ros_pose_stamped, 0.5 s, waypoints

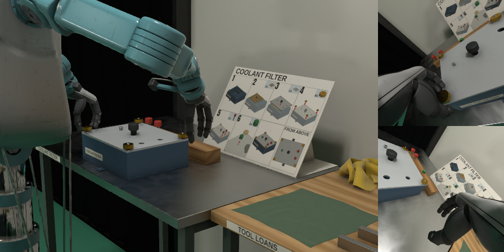R 416 -284 147, 0 0 -100, 91 41 0, 49, tips 16 15 124, 23 79 125, 6 79 125. L 303 126 110, 0 0 -100, -94 -34 0, 47, tips 15 -16 124, 24 -77 125, 6 -77 126. Base. Camera -445 -1349 511, 60 76 -24, 79 -62 0
right_pose: {position: {x: 0.4158, y: -0.2842, z: 0.1469}, orientation: {x: -0.543, y: -0.840, z: -0.001, w: 0.001}}
right_gripper: {position: 0.0486}
right_thumb: {thumb_x: 0.0156, thumb_y: 0.0153, thumb_z: 0.1242}
right_index: {index_x: 0.0234, index_y: 0.0790, index_z: 0.1253}
right_middle: {middle_x: 0.0061, middle_y: 0.0788, middle_z: 0.1253}
left_pose: {position: {x: 0.3035, y: 0.1257, z: 0.1100}, orientation: {x: 0.817, y: -0.576, z: -0.001, w: 0.001}}
left_gripper: {position: 0.0466}
left_thumb: {thumb_x: 0.0147, thumb_y: -0.0158, thumb_z: 0.1243}
left_index: {index_x: 0.0237, index_y: -0.0773, index_z: 0.1254}
left_middle: {middle_x: 0.0064, middle_y: -0.0774, middle_z: 0.1257}
base: {forward: 0.0000, left: 0.0000, turn_left: 0.000}

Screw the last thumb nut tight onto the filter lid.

right_pose: {position: {x: 0.4151, y: -0.2835, z: 0.1466}, orientation: {x: -0.543, y: -0.840, z: -0.001, w: 0.001}}
right_gripper: {position: 0.0485}
right_thumb: {thumb_x: 0.0161, thumb_y: 0.0155, thumb_z: 0.1242}
right_index: {index_x: 0.0235, index_y: 0.0792, index_z: 0.1253}
right_middle: {middle_x: 0.0071, middle_y: 0.0795, middle_z: 0.1255}
left_pose: {position: {x: 0.3029, y: 0.1248, z: 0.1094}, orientation: {x: 0.907, y: -0.420, z: -0.004, w: 0.002}}
left_gripper: {position: 0.0470}
left_thumb: {thumb_x: 0.0147, thumb_y: -0.0159, thumb_z: 0.1243}
left_index: {index_x: 0.0239, index_y: -0.0776, index_z: 0.1255}
left_middle: {middle_x: 0.0064, middle_y: -0.0775, middle_z: 0.1256}
base: {forward: 0.0000, left: 0.0007, turn_left: 0.000}
